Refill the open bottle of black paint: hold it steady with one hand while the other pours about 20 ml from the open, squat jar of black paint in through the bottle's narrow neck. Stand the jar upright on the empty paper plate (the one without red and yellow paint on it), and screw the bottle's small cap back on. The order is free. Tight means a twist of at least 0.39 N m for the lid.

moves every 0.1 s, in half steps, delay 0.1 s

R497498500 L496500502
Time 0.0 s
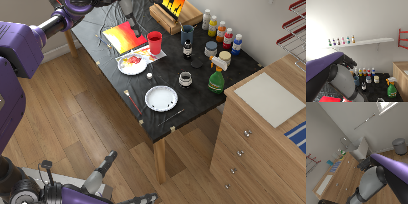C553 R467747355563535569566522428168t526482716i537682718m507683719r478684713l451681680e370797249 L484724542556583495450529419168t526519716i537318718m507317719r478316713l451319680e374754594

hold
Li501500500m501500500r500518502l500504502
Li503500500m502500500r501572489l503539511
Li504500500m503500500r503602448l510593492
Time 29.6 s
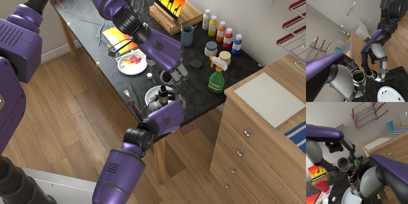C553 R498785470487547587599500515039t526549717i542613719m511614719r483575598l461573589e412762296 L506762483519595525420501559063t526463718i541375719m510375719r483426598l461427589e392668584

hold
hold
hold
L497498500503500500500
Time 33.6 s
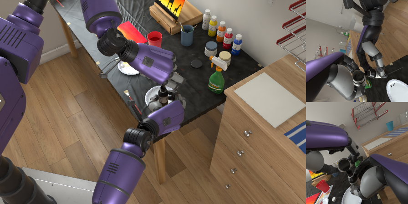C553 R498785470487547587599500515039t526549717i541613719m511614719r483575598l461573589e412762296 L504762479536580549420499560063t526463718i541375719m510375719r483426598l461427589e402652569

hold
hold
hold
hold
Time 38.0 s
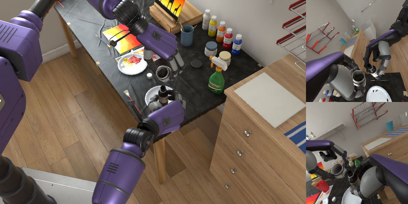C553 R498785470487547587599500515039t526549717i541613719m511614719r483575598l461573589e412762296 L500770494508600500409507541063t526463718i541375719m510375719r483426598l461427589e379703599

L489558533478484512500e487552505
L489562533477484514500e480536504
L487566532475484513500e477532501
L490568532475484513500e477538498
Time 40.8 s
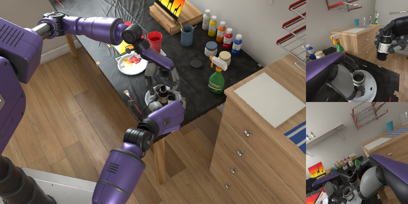C553 R498785470487547587599500515039t527548718i541613719m511614719r483575598l461573589e412762296 L495822508495587450400500509063t526463718i541375719m510375719r483426598l461427589e349768593

hold
L499500499
L499504499e527488503
L497508500
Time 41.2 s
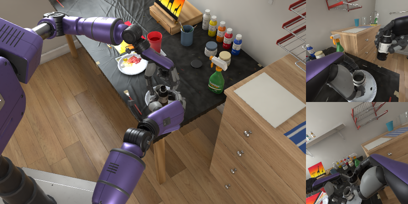C553 R498785470487547587599500515039t527548718i541613719m511614719r483575598l461573589e412762296 L495822508495587450400500510063t526463718i541375719m510375719r483426598l461427589e350768593

L496508502
L496506499
L496506499
L497506500
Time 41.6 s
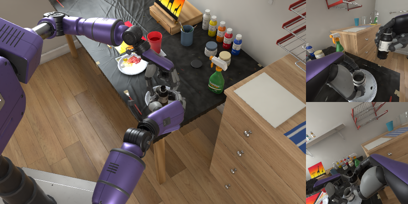C553 R498785470487547587599500515039t527548718i541613719m511614719r483575598l461573589e412762296 L495824508495587450400500510063t526463718i541375719m510375719r483426598l461427589e350768593

L497508500
L497508500
Rt502524494i498488497m500490497 L496506499
hold
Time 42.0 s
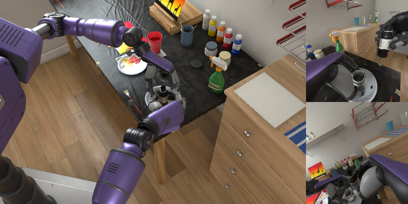C553 R498785470487547587599500515039t527549718i541613719m511614719r483575598l461573589e412762296 L496826508495587450400500510063t526464718i541375719m510375719r483426598l461427589e350769593

L496502499
R497498500 L496496502
L496496502
hold
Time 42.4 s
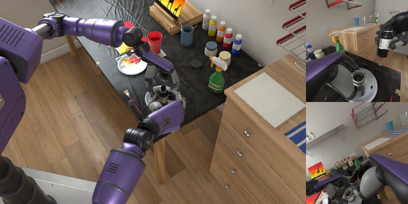C553 R499785470487547587599500515039t527549717i541613719m512614719r483575598l461573589e412762296 L495826508495587450400500509063t527464718i541375719m510375719r483426598l461427589e349769593

hold
hold
R494498500
hold
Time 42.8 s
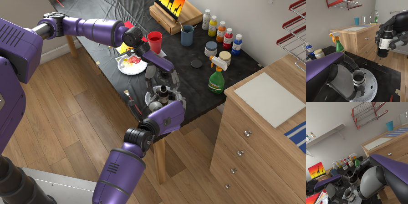C553 R499785470487547587599500515039t527549717i541613719m512614719r483575598l461573589e412762296 L495826508495587450400500510063t527464718i541375719m510375719r483426598l461427589e349769593

hold
L497498497t501487498i500507499m500506499
Lt500499500i500501500m500501500
Lt500501500i500499500m500499500
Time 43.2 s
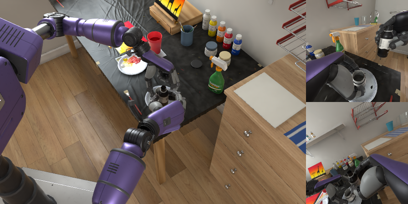C553 R499785470487547587599500515039t527549717i541613719m512614719r483575598l461573589e412762296 L495826508495587450400500510063t527464718i542374719m511374719r483426598l461427589e349769593

Lt500502500i500497500m500497500
Lt500503500i500496500m500496500
Lt500506500i500493500m500492500r500501503l500501503
Lt500510500i500490500m500490500r500501506l501504505
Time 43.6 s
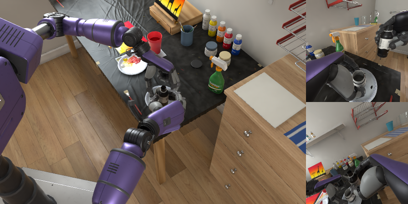C553 R499785470487547587599500515039t527549717i541613719m512614719r483575598l461573589e412762296 L495826508495587450400500510071t526467718i541370719m511370719r483426598l461427589e349769593

Lt500507500r500502506l501504509
Lr500503511l501501504
Ll501500503
Lm500499500r500501508l501500503
